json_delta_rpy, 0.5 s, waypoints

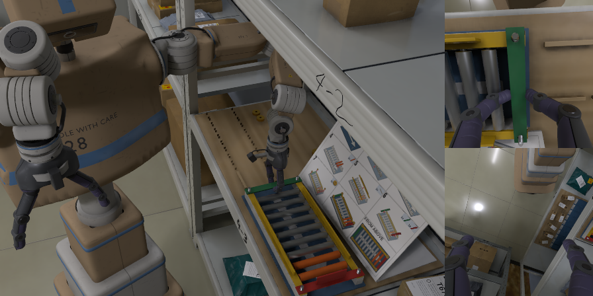R 368 -179 453, 0 0 -100, 0 100 0, 126, tips 0 -74 146, 0 74 147. L 231 458 52, 0 0 -100, -94 34 0, 16, tips 0 16 145, 0 -17 146. Base. Camera 946 -302 1046, -60 48 -64, 62 79 0

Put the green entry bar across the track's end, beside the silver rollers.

{"right": {"position": {"x": -0.2, "y": 0.0, "z": 0.1}}, "left": {"position": {"x": -0.5, "y": 0.7, "z": -0.6}, "rotation": {"roll": 0.0, "pitch": 0.1, "yaw": 0.0}, "grip": 0.22, "thumb": {"thumb_x": 0.0, "thumb_y": 7.8, "thumb_z": 0.3}, "index": {"index_x": 0.0, "index_y": -7.5, "index_z": 0.4}}}
